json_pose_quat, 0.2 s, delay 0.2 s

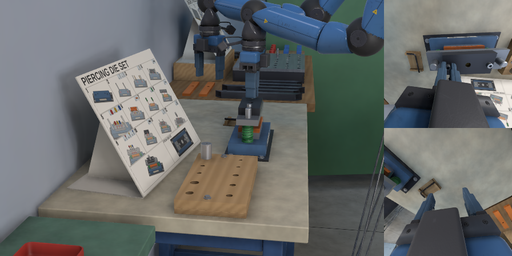R 600 -240 157, 0 0 -100, 78 -62 0, 70. L 477 -55 138, 0 0 -100, 36 93 0, 12. Base. Camera 578 1573 513, 4 -96 -28, -100 -4 -1
{"right": {"position": [0.600, -0.240, 0.157], "rotation": [0.001, -0.900, -0.435, -0.001], "gripper": 0.070}, "left": {"position": [0.477, -0.055, 0.138], "rotation": [0.002, 0.183, 0.983, 0.001], "gripper": 0.012}, "base": [0.000, 0.000, 0.000]}

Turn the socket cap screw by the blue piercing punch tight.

{"right": {"position": [0.600, -0.241, 0.157]}, "left": {"position": [0.477, -0.056, 0.138], "rotation": [0.003, 0.186, 0.983, 0.001], "gripper": 0.027}}
